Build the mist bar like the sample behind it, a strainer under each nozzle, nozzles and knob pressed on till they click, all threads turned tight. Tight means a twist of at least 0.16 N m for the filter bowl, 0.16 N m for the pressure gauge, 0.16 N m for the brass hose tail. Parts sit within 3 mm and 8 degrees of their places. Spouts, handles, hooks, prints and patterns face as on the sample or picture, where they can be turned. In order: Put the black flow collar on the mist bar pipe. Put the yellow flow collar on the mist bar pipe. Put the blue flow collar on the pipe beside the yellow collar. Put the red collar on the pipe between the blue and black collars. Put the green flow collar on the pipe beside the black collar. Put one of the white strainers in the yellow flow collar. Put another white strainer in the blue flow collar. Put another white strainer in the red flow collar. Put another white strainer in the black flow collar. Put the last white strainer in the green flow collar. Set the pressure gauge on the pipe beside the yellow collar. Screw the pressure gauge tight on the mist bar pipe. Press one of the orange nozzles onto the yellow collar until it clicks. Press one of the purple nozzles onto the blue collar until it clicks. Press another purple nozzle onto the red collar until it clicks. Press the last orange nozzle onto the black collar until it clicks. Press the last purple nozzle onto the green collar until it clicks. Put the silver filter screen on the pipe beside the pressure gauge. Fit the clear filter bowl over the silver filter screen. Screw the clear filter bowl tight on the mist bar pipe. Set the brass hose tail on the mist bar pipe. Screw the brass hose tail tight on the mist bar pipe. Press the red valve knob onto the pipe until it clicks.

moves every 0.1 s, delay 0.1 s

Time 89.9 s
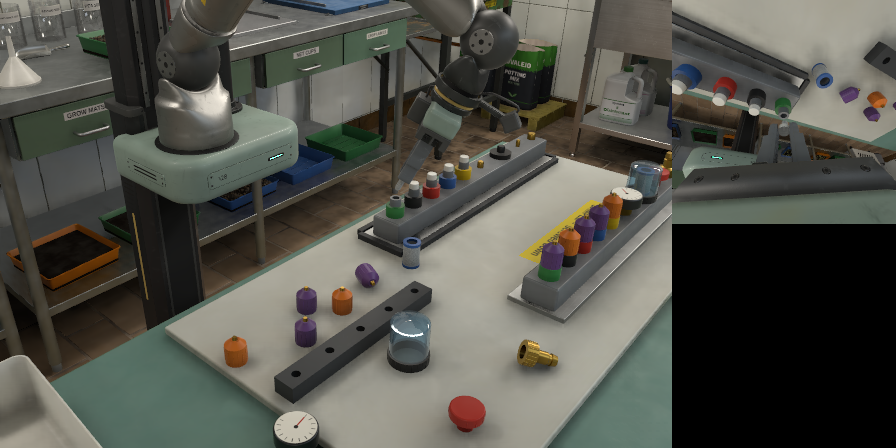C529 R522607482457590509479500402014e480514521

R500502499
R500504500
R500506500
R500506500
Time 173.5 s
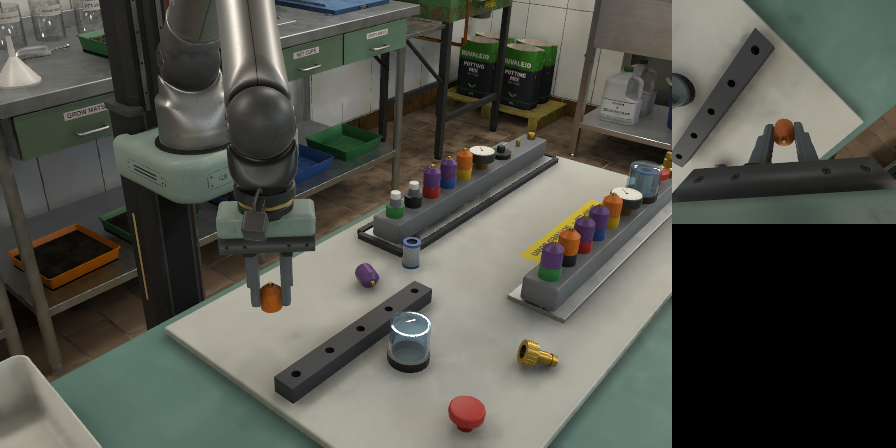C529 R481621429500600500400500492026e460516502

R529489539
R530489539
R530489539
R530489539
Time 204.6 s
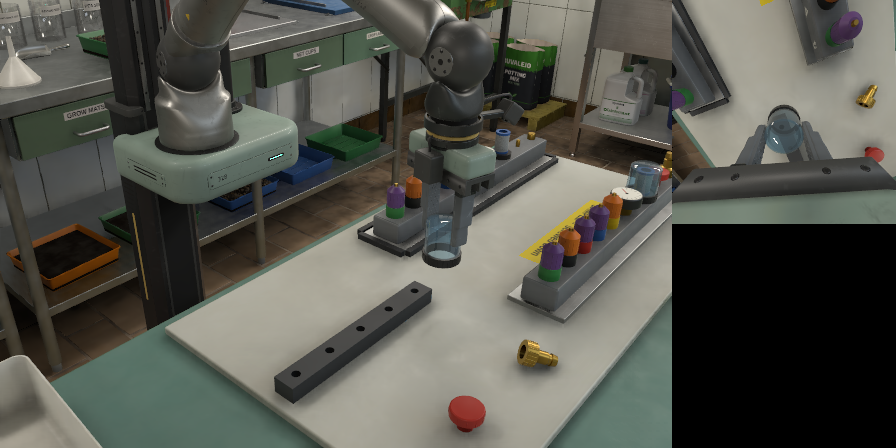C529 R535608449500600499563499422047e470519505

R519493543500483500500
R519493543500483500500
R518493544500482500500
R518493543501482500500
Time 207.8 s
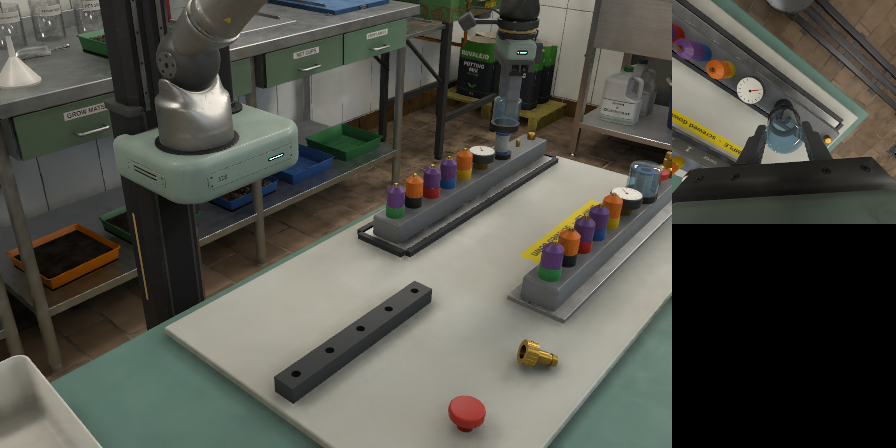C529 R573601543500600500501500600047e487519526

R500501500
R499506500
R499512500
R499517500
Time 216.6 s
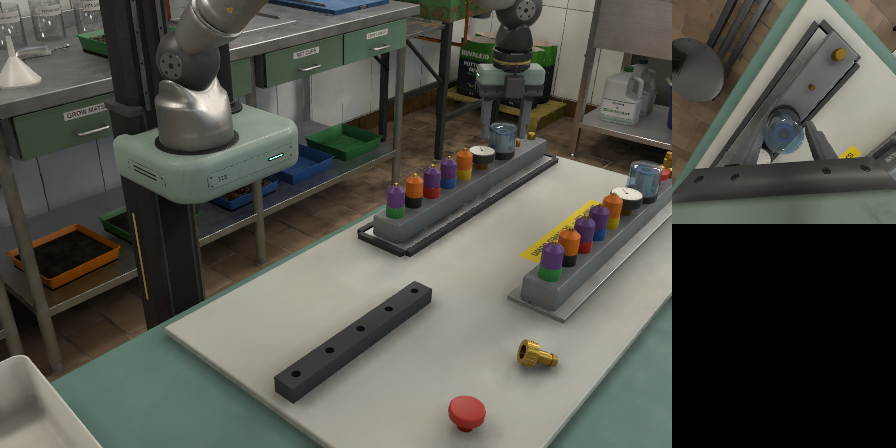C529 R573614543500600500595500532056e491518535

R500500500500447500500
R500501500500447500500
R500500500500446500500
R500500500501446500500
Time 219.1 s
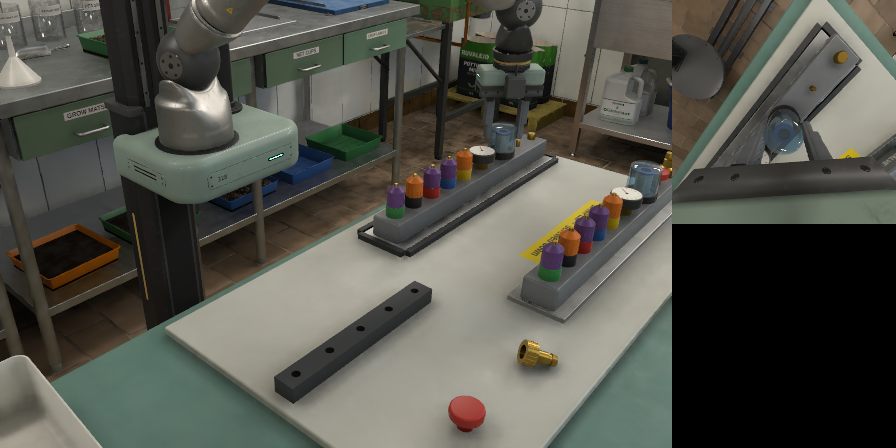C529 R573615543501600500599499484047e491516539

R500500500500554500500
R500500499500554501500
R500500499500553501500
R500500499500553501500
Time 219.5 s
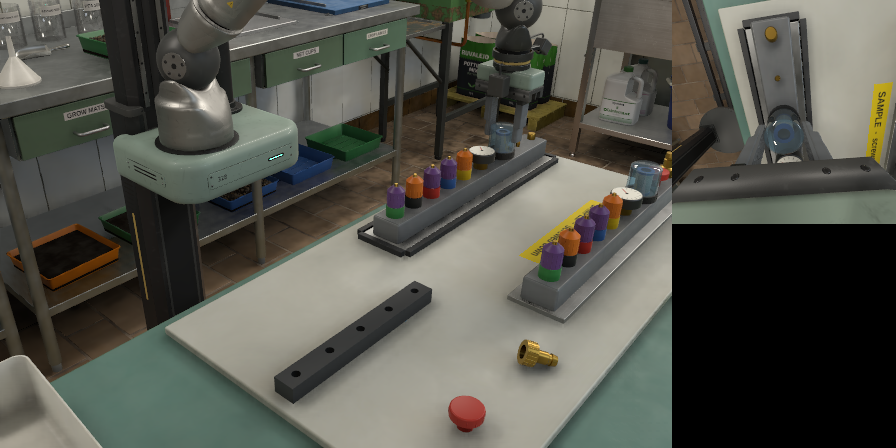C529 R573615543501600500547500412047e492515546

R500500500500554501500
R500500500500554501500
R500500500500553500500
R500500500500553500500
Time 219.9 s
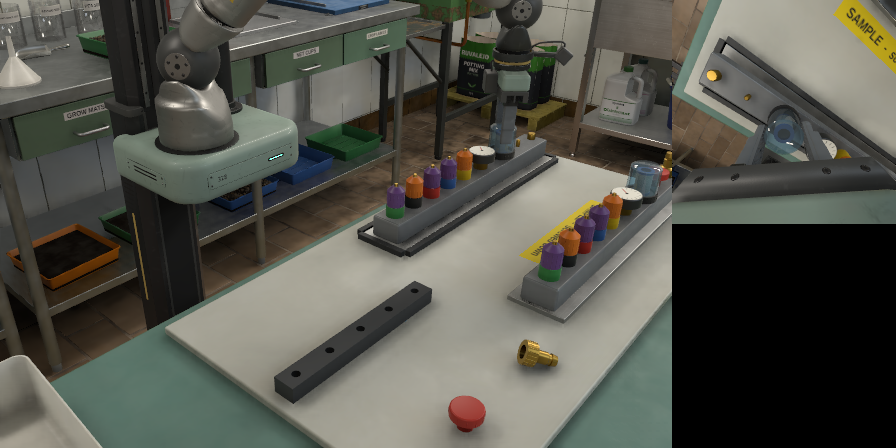C529 R573615543500600500467500405047e492515552

R500500500500554501500
R500500500500554500500
R500500500500553500500
R500500500500553500500
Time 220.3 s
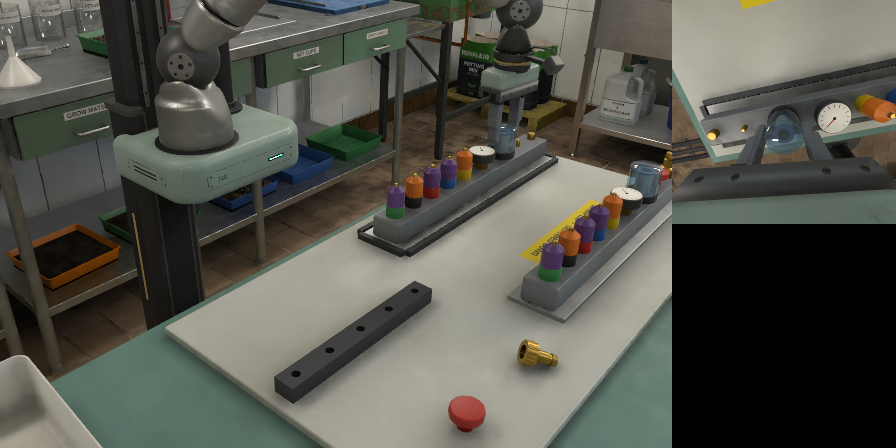C529 R573615543500600500413500451047e493515559

R500500500500553500500
R500500500500554500500
R500500500500554500500
R500500500500553500500e504505518
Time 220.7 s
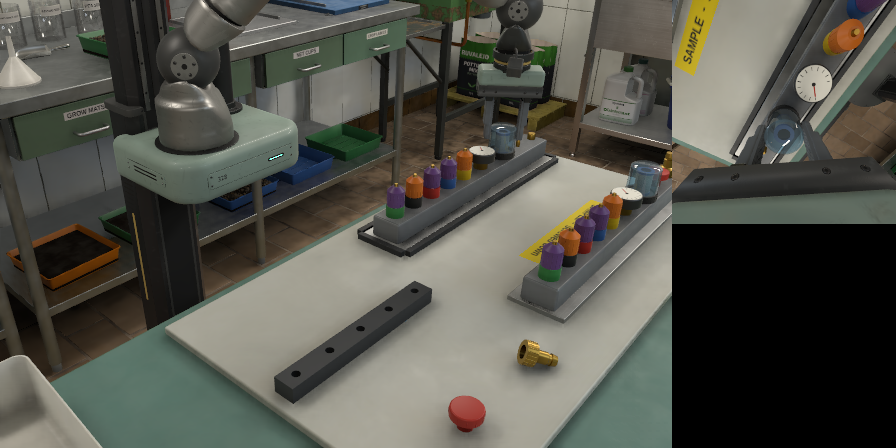C529 R573615543500600500408500540047e494517565

R500500500500553500500
R500500500500554500500
R500500500500554500500
R500500500500553500500
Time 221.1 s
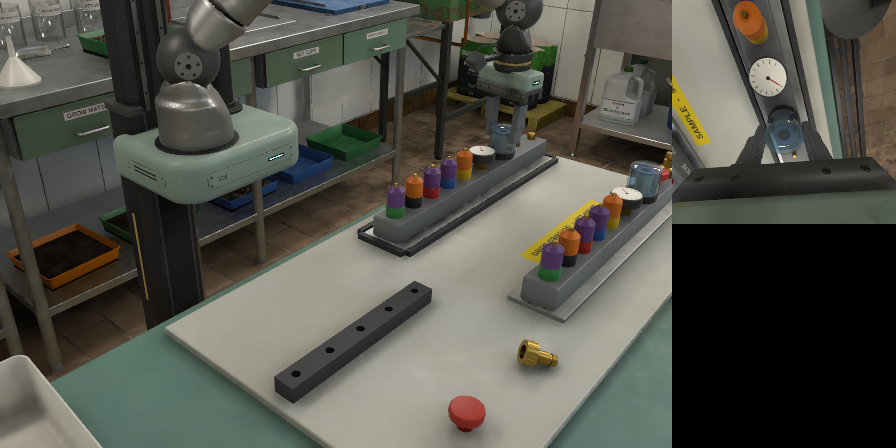C529 R573615543500600500457500590047e496519573

R500500500500553500500
R500500500500541500500
R500500500500520500500
hold
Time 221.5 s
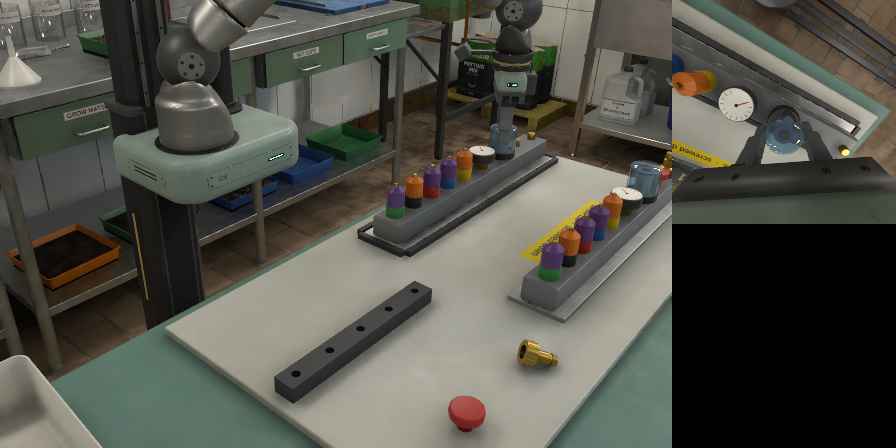C529 R573615543500600500524500597047e497521577

hold
R500500500500499500510
R500500500500499500509
R500500500500500500500
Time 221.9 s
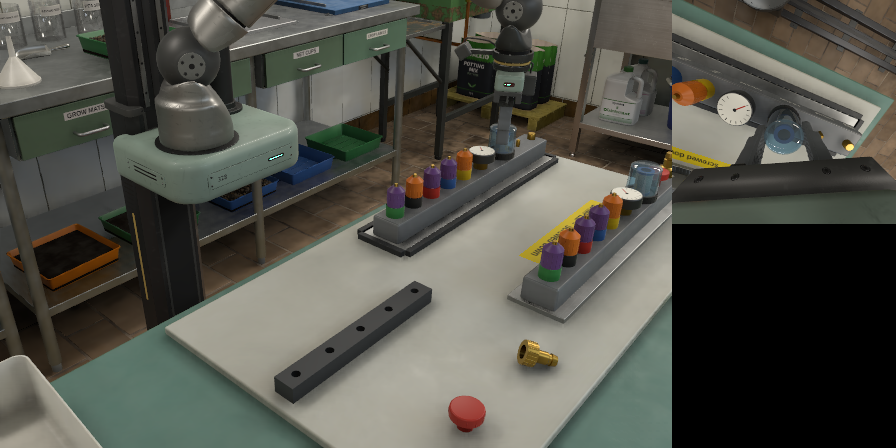C529 R573615543500600500524500597056e497521577

hold
R500500500500496500500
R500500500500477500500
R500500500500457500500
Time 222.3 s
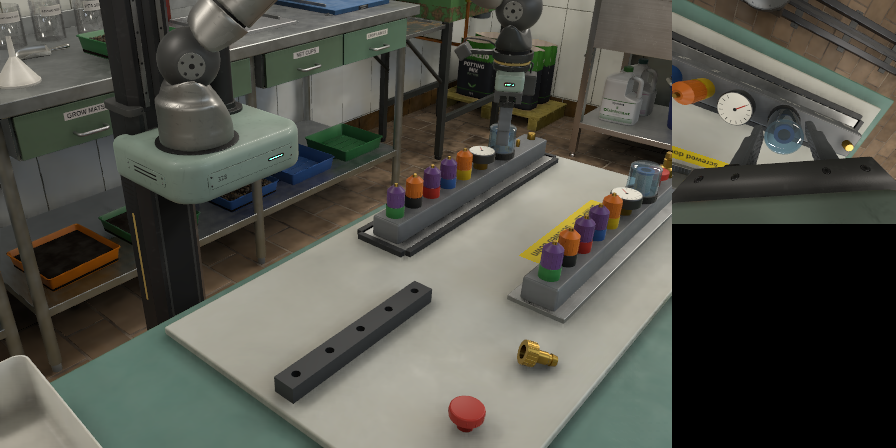C529 R573615543500600500509500600056e496520576

R500500499500449500500
R500500500500447500500
R500499500500447500500
R500500500500447500500
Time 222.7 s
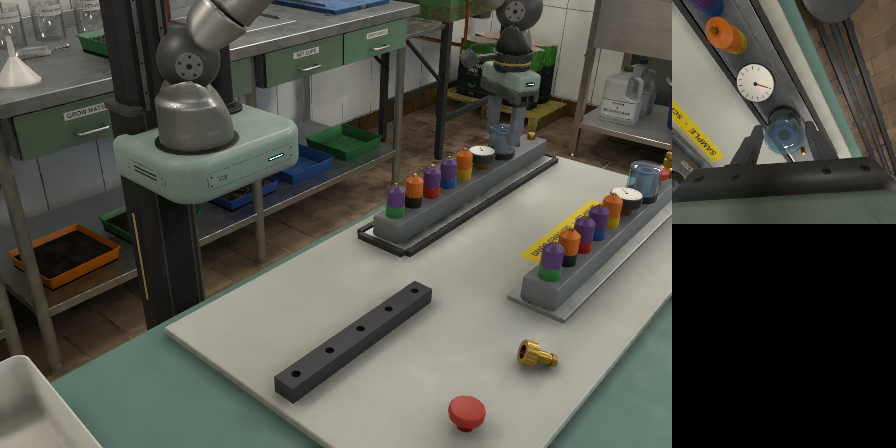C529 R573615543500600500442500582056e495518569

R500500500500447500500
R500500500500447500500
R500500500500447500500
R500500500501447501500
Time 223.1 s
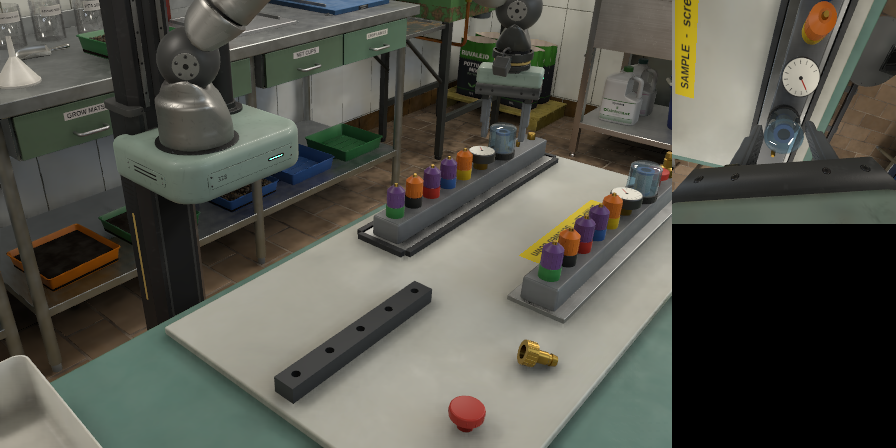C529 R573615543500600500400500504056e494516562

R500500500500446501500
R500500499500446500500
R500500500500447500500
R500500500501448500500
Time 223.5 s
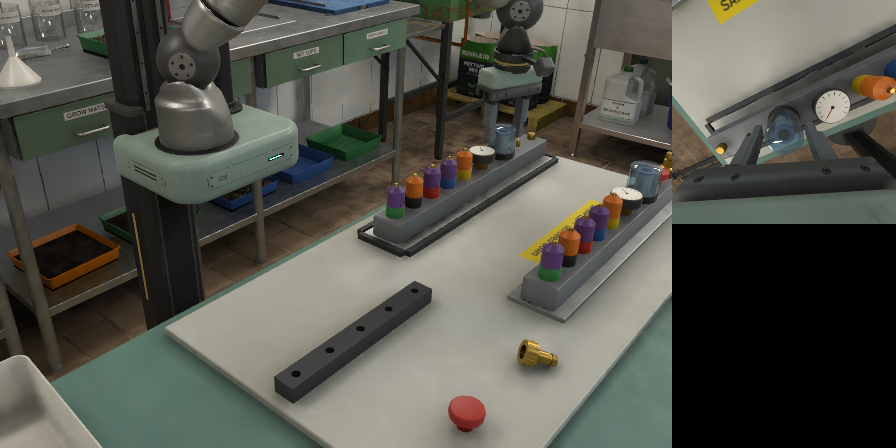C529 R573615543500600499422499437056e493515556

R500500500501447500500
R500500500500447500500
R500500500500447500500
R500500500500447500500
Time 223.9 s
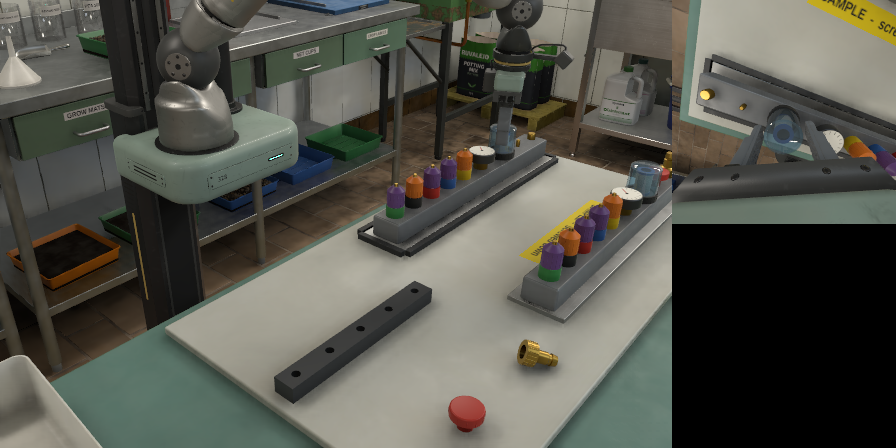C529 R573615543500600500503500400056e492515549

R500500499500447500500e498501489
R500500500500447500500
R500500501500446500500
R499500500500447500500
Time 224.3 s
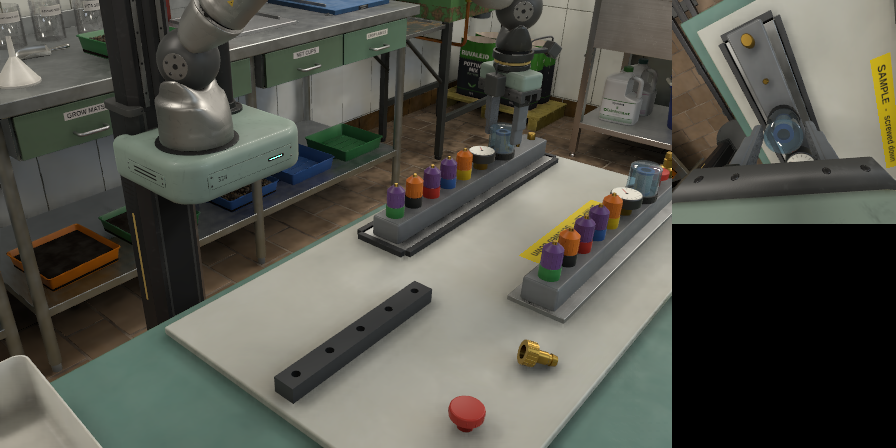C529 R573615543500600500568500427056e491516543

R500500500500447500500
R500500500500446500500
R500501500500446500500
R500501500500447500500
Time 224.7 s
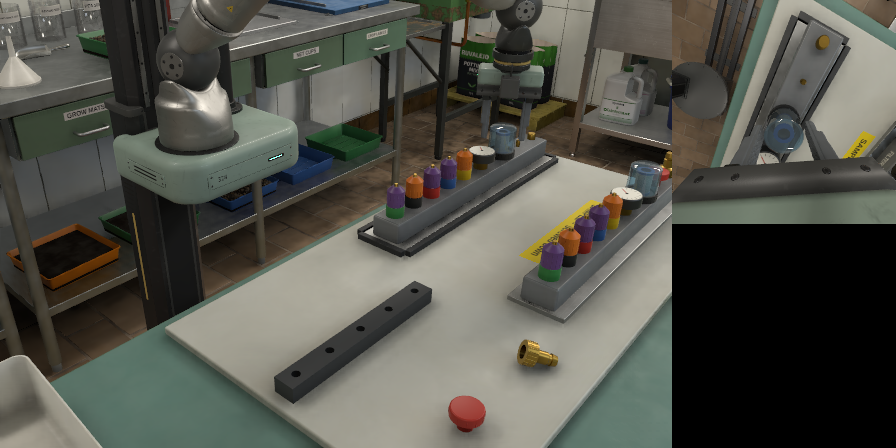C529 R573615543500600500599500510056e491518536

R500500500500447500500
R500500500500447500500
R500500500501447500500
R500500500501447500500
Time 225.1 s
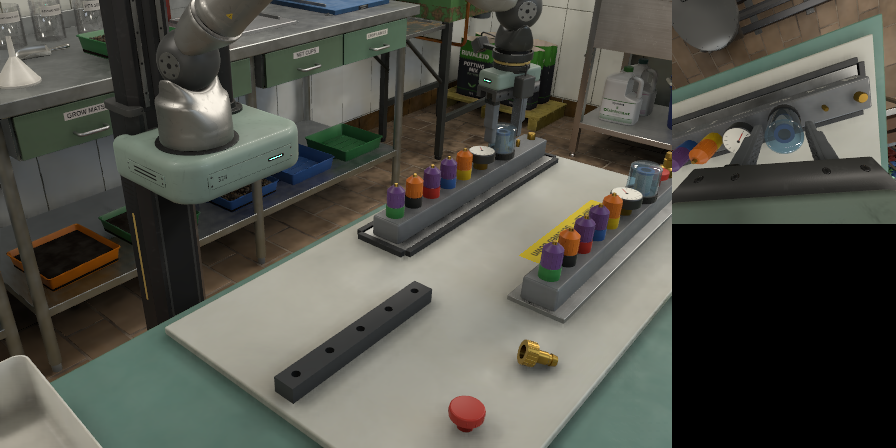C529 R573615543500600500561500579056e491520529

R500500500500447500500
R500500500500450500500
R500500500500469500500
hold
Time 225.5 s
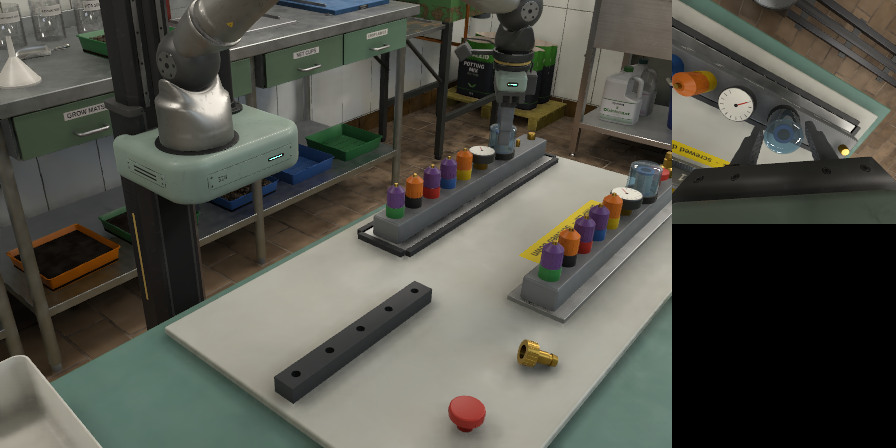C529 R573615542500600500498500600056e490523523

hold
hold
R500500500500500500482
hold
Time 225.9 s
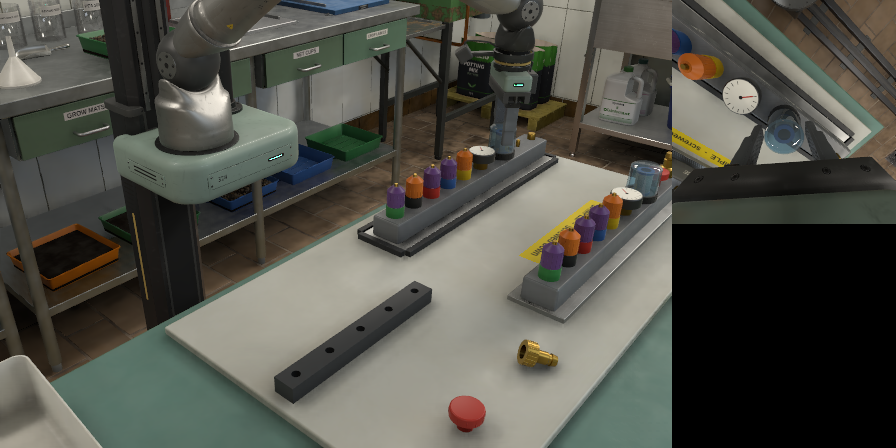C529 R573615543500600500497500600047e490523523

hold
hold
R500500500500504500500
R500500500500522500500
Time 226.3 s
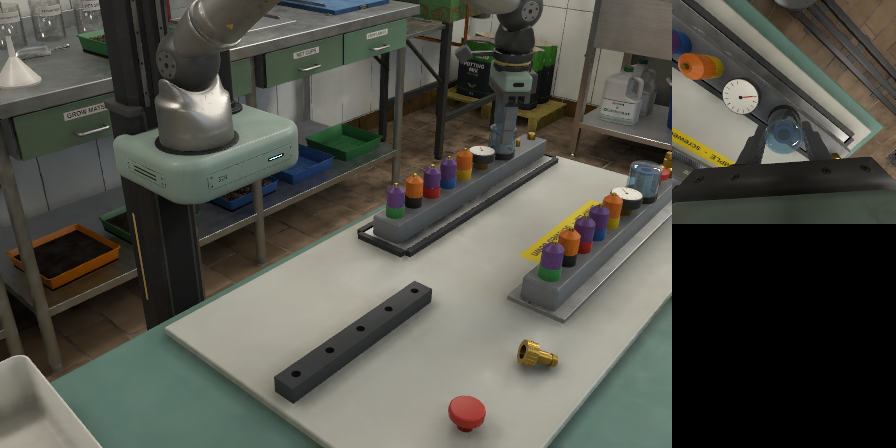C529 R573615543500600500499500600047e490523524

R500500500500541500500
R500500500500549500500
R500500500500551500500
R500500500500551500500
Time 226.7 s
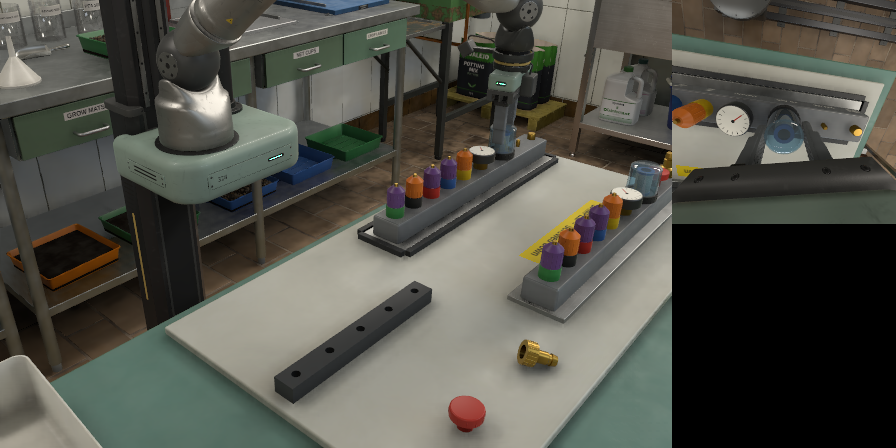C529 R573615543500600500563500577047e491520529

R500500500500551500500
R500500500500551500500
R500500500500551500500
R500500500500551500500
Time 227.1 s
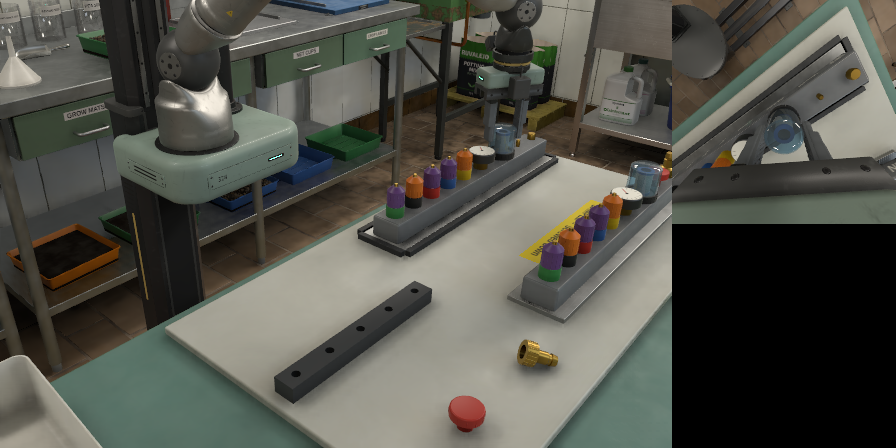C529 R573615543500600500600500510047e491518536

R500500500500551500500
R500500500500551500500
R500500500500551500500
R500500500500551500500
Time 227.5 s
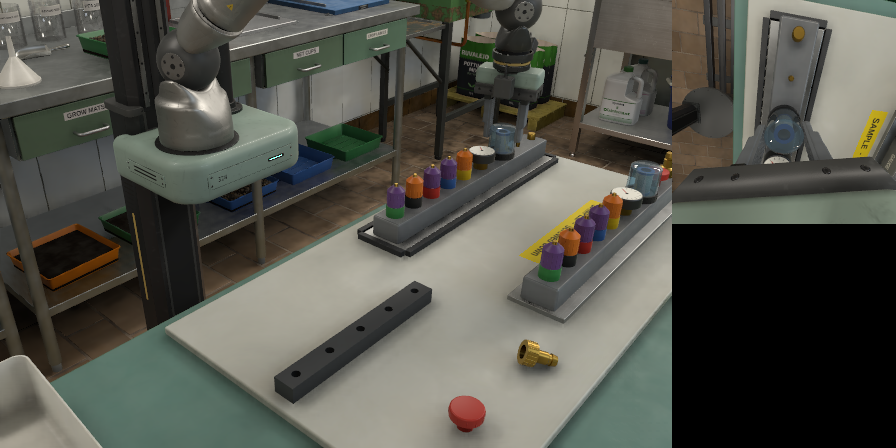C529 R573615543501600500578500437047e491516542

R500500500500551500500
R500500500500551500500
R500500500500551500500
R500500500500551501500
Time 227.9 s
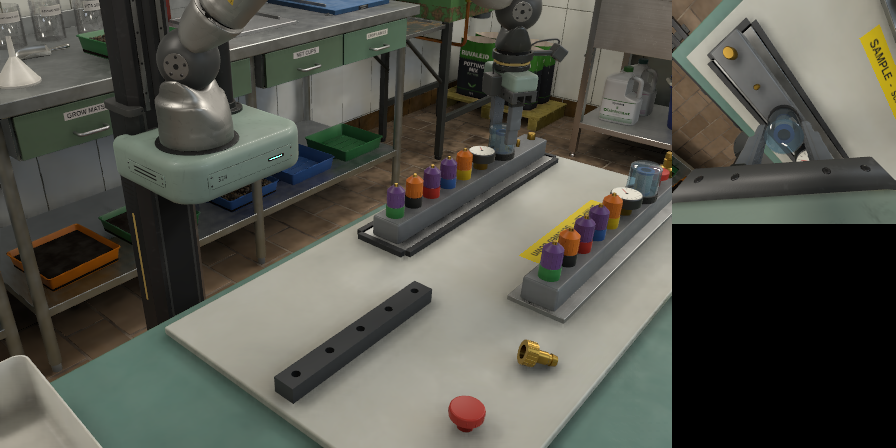C529 R573615543500600500500500400047e492515549

R500500500500551501500
R500500500500551500500
R500500500500551500500
R500500500500551501500
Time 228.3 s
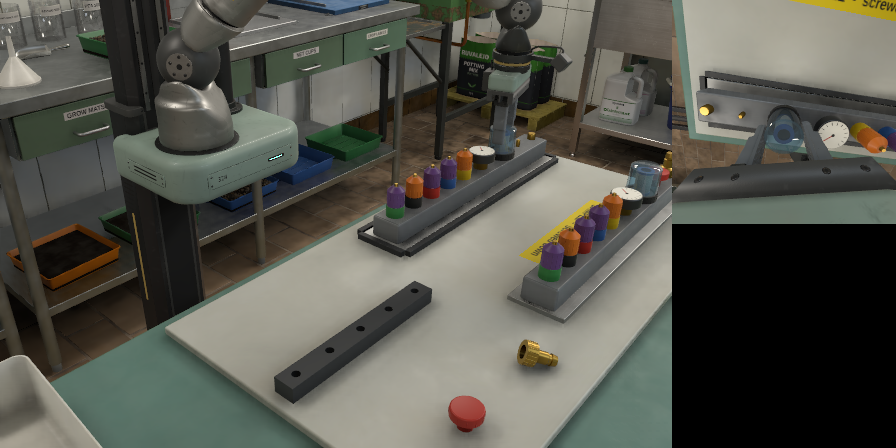C529 R573615543500600500430500429047e493515555

R500500500500551500500
R500500500500551500500
R500500500500551500500
R500500500500551500500
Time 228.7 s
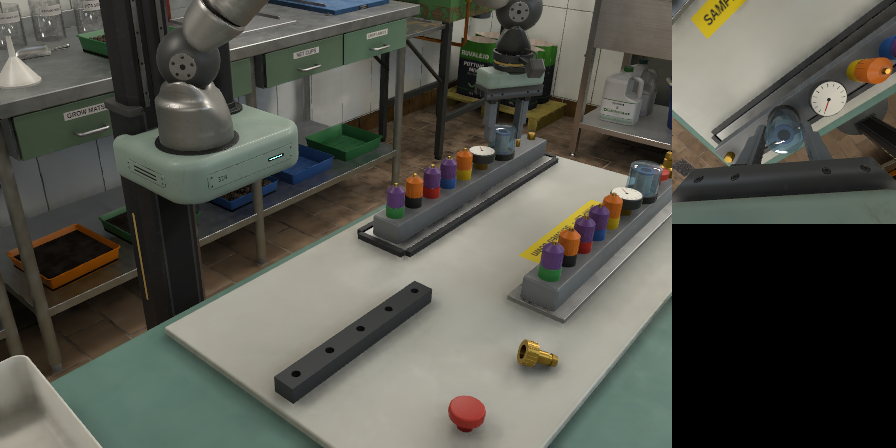C529 R573615543500600500400500499047e494516561

R500500500500550500500e504503517
R500500500500551500500
R500500500500550500500
R500500500500543500500
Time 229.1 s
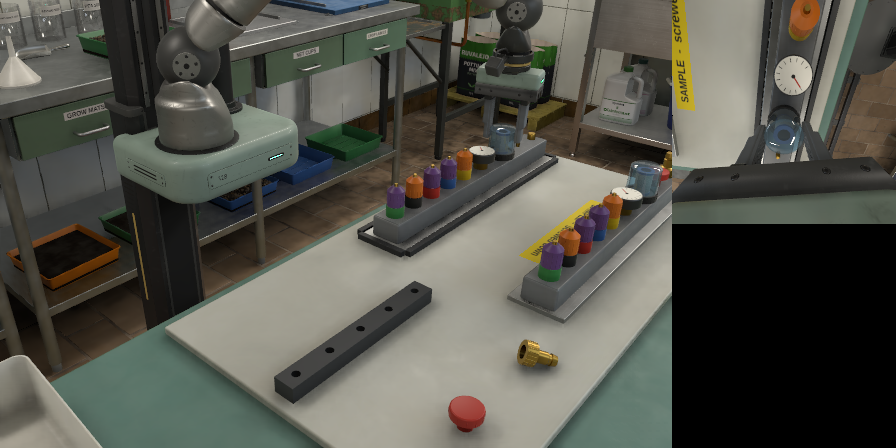C529 R573615543500600500422500562047e495517568

R500500500500535500500
R500500500500525500500
R500500500500517500500
R500500500500511500500
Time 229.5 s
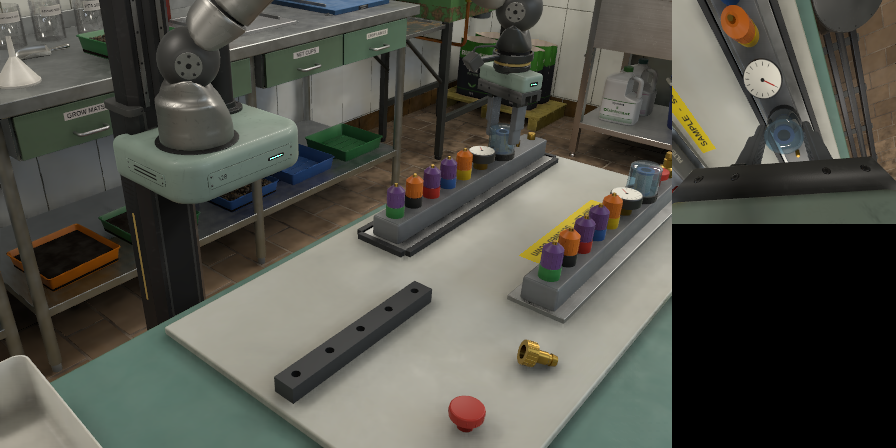C529 R573615543500600500451500587047e496518571

R500500499500508500500
R499500499
hold
R499500500500504500500
hold
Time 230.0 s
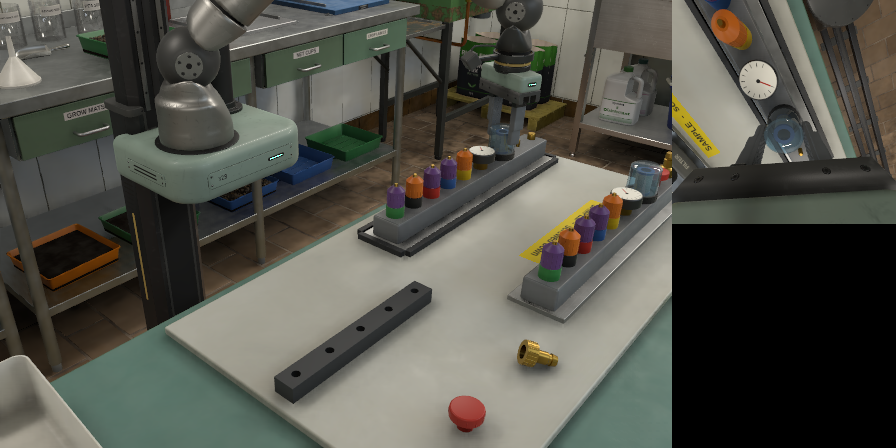C529 R573615543500600500454500589047e496519571

R499500500500504500510
R499500499500504500508
hold
hold
R500498501
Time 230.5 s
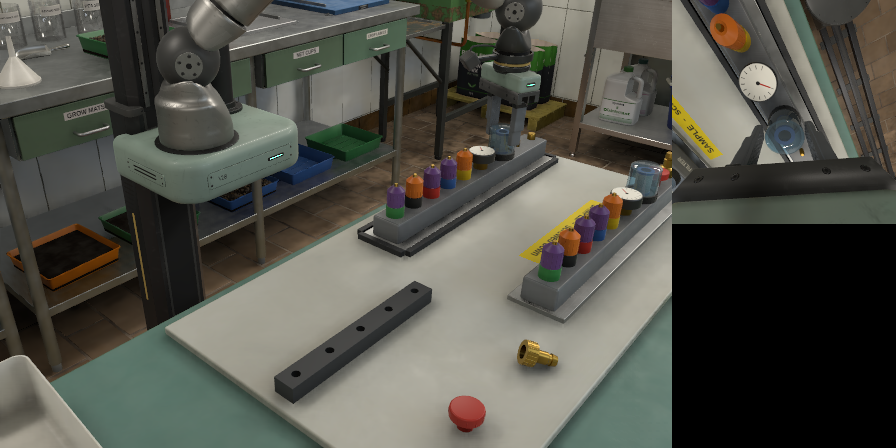C529 R572615542500600500457500590055e496518572

R500485500
R500472498
R498469487500501499500
R496474473500502499500
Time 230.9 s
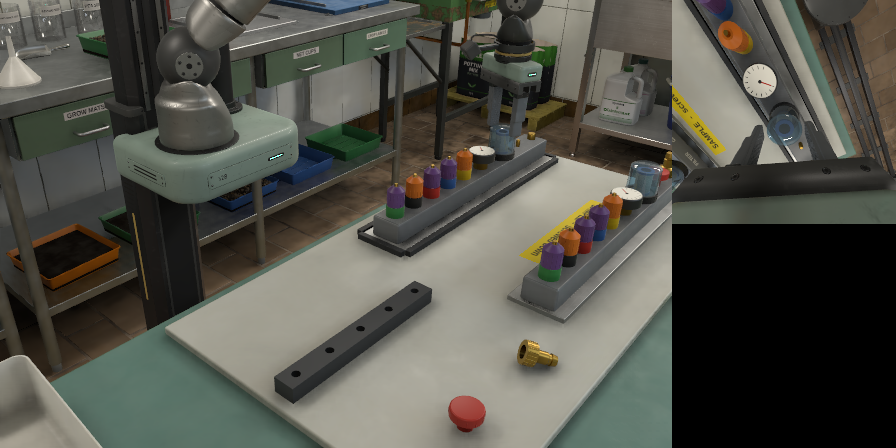C529 R572607542501600500458500591055e493515570

R494485459500503497500
R493495450500505494500
R492501446499507493500
R492503445499507493500
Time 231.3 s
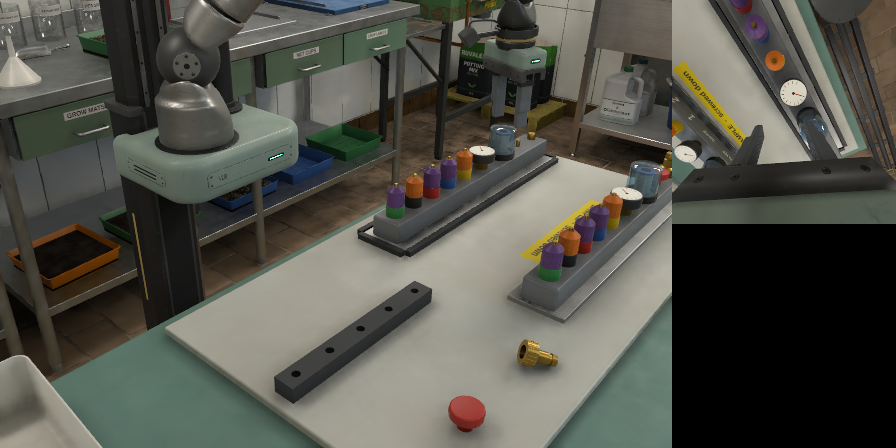C529 R570602523507600500464503593055e491513562

R492504446500507492500
R492504446500507492500
R492503446500507492500
R493504446500507492500
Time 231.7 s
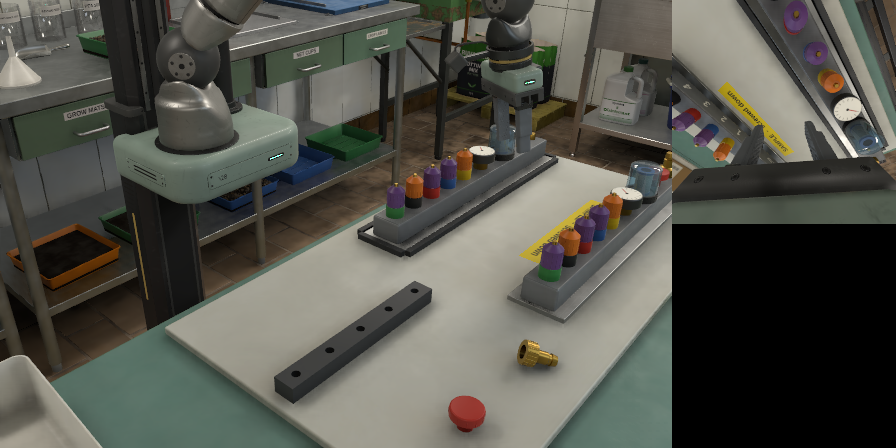C529 R567604495520598498476507597055e490513550

R492504446500507492500
R492504446500506492500
R492504446501506492500
R492504446501507492500
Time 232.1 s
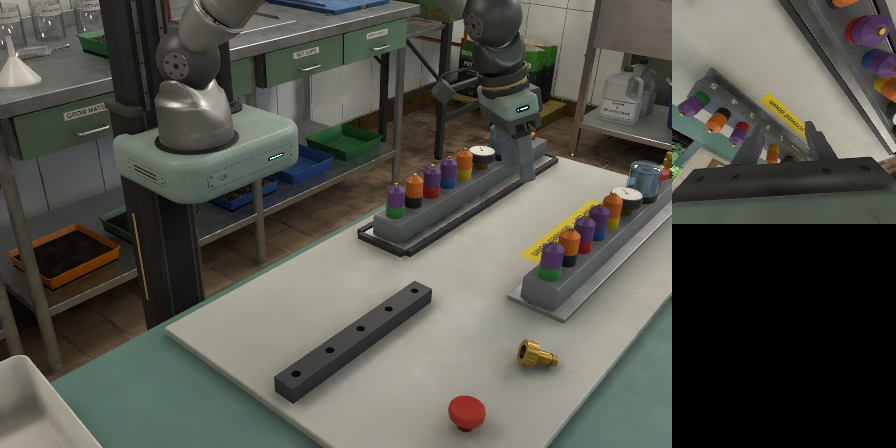C529 R564605474530595497485508599055e489516536

R492504446501507492500
R493503446501506492500
R492504446502506492500
R492504446502507492500
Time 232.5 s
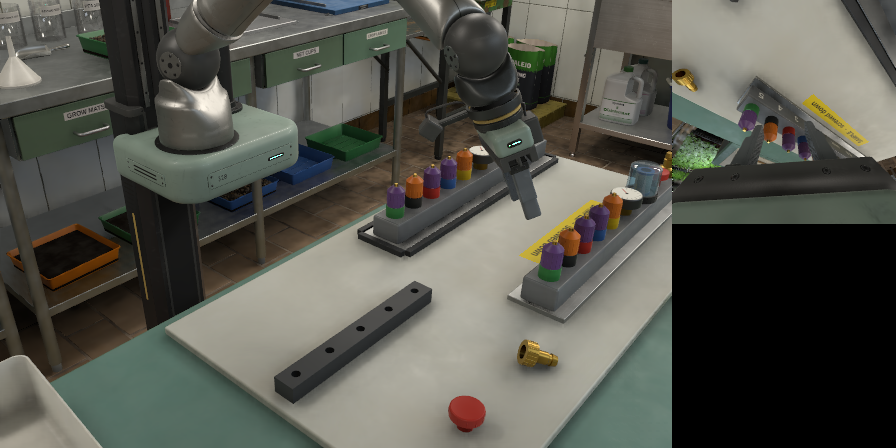C529 R561607447542591496498506600055e488523520

R492504446502507492500
R492505446502506492500
R492508446502505492500
R493513449502505492500
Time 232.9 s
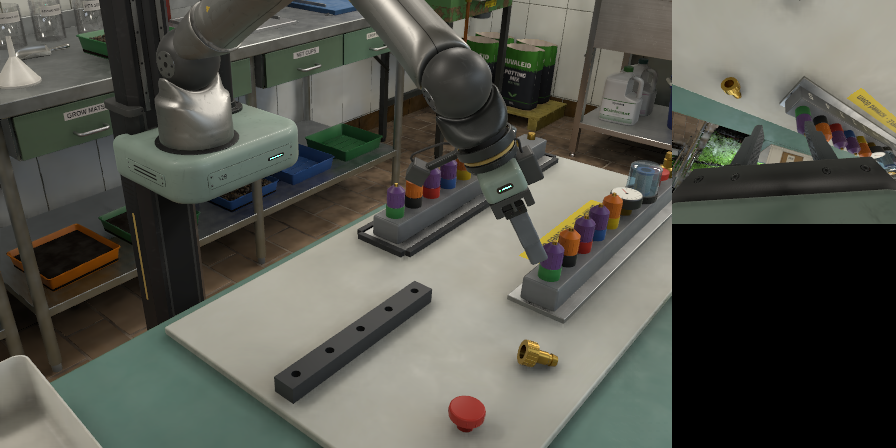C529 R558609426550586495506503600055e485536502

R494522458501504494500
R496528470500503497500
R498525484
R500517495500500499500
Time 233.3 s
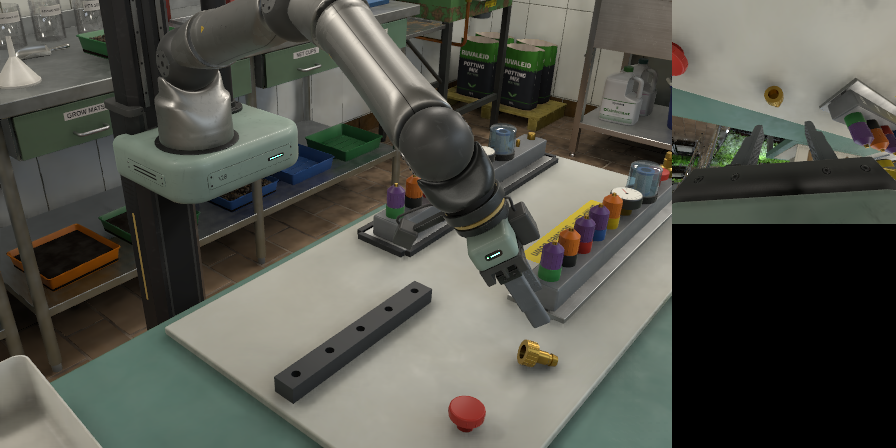C529 R556620409556583494512500599055e482551491

R500508500
hold
hold
hold
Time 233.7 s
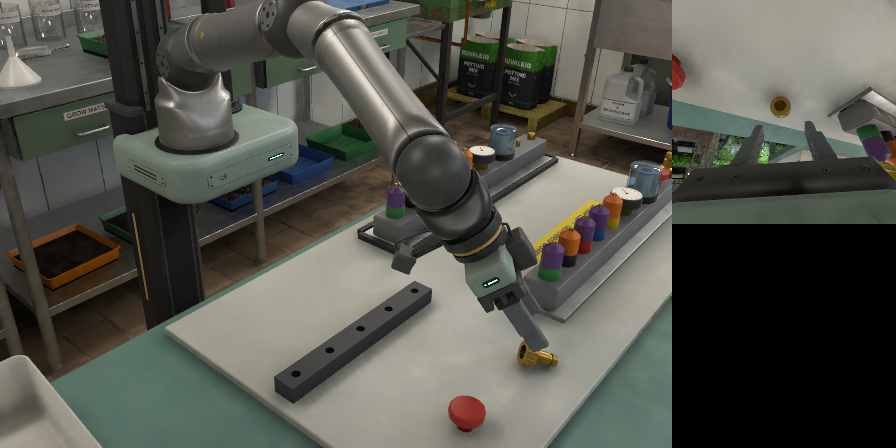C529 R556622409556582494511500599055e482551490

R500500500500500500485
hold
hold
hold
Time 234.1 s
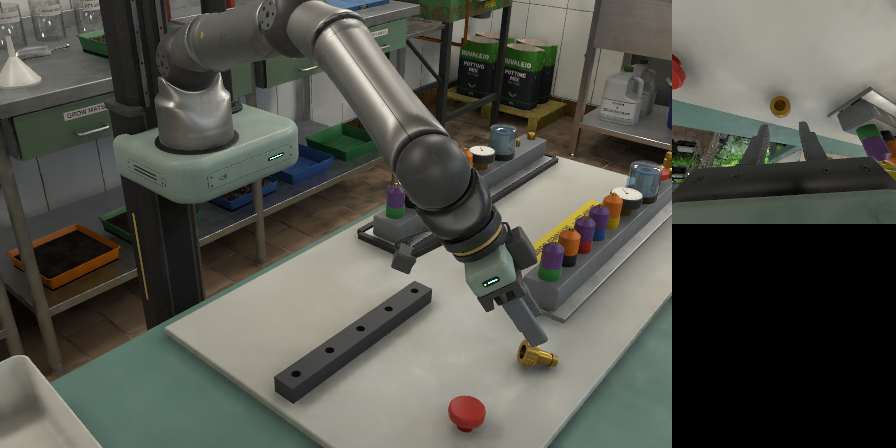C529 R556622409556582494511500599040e482551490

R500501500
R500506499
R500512497
R500518497e504513498
R500521499
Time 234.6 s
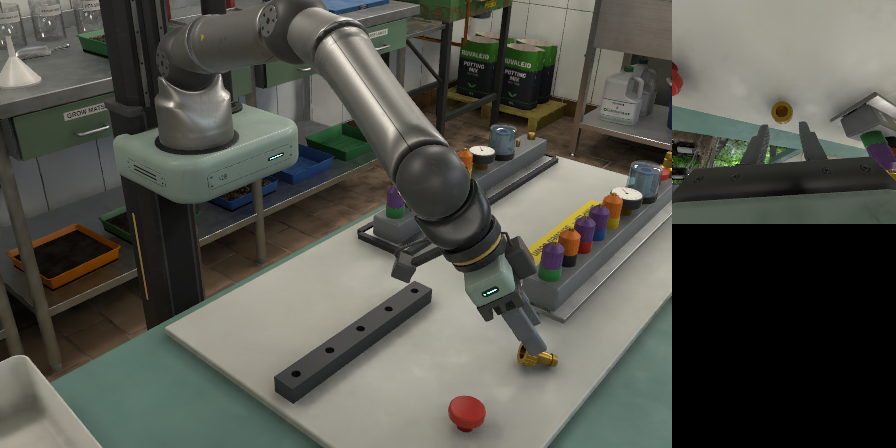C529 R556627408556582494512500599040e483555489

R501518501
R500512500
hold
R500502500
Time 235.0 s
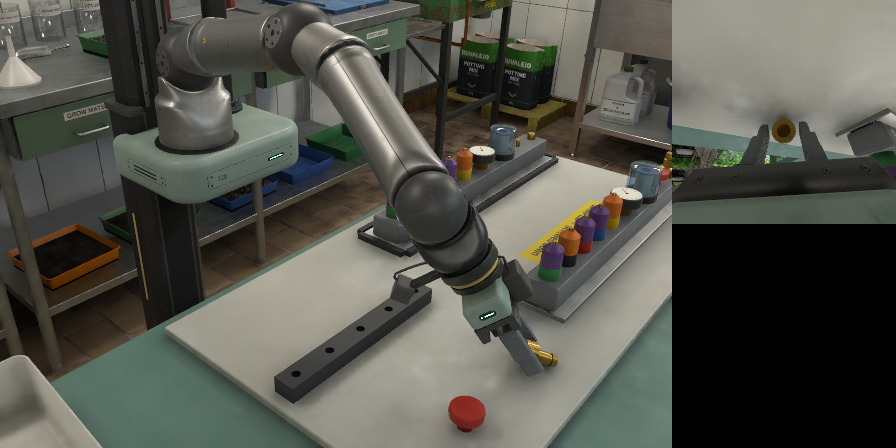C529 R556633408556582494511500599040e484558489

hold
hold
R500500500500500500460
hold
hold
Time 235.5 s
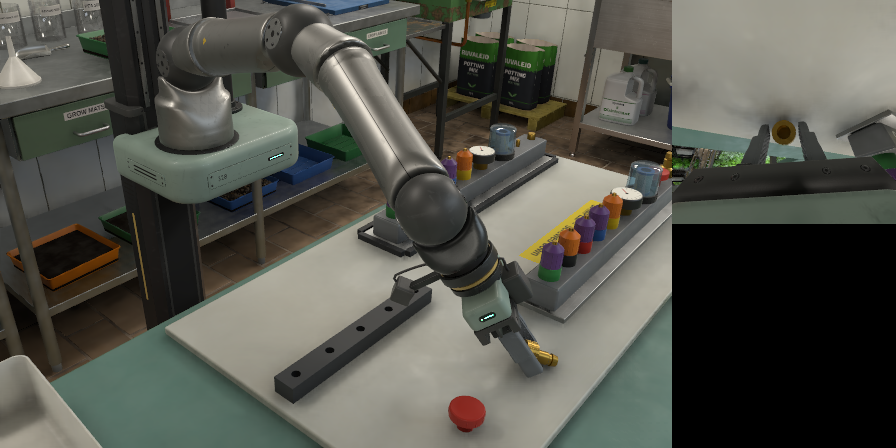C529 R556633408556582494511500599029e484558489

hold
hold
hold
R500492500
R499485501499499500500
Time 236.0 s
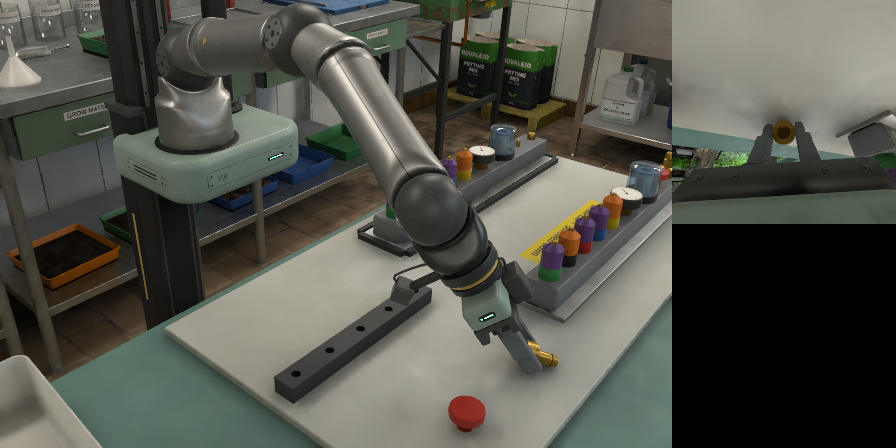C529 R556632408556582494512500599029e483557489

R494483505496495502500
R490485510492491504500
R489489511490488505500
R491494509489486505500
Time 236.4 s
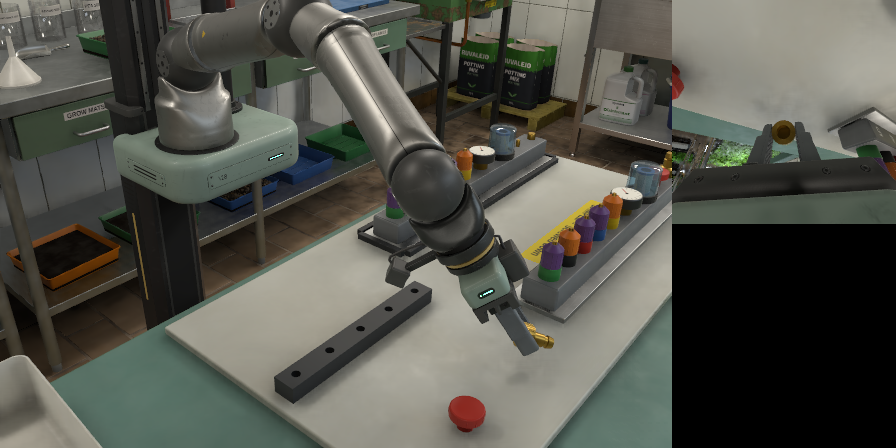C529 R553625411554584492502509600029e483547493

R493498507489486505500
R493498507489486506500
R493497506490486506500
R493498506490486506500
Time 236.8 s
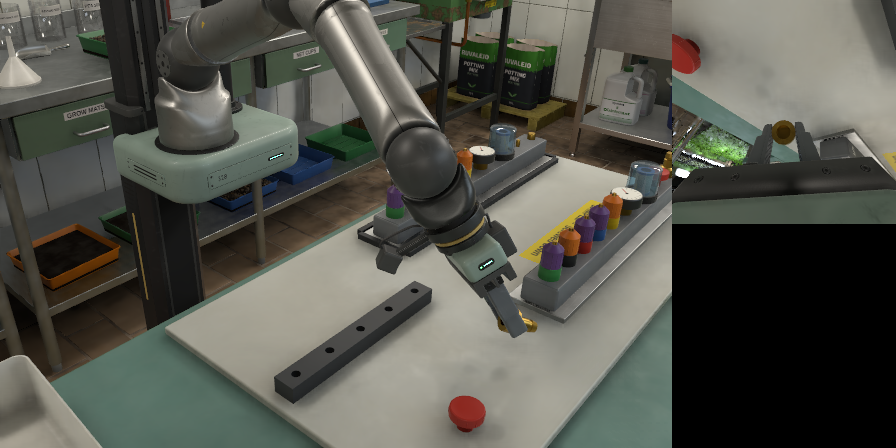C529 R549624414549586488476526593029e483541497

R493498507490485506500
R494498507490485506500
R493498506490486507500
R493498506491486507500
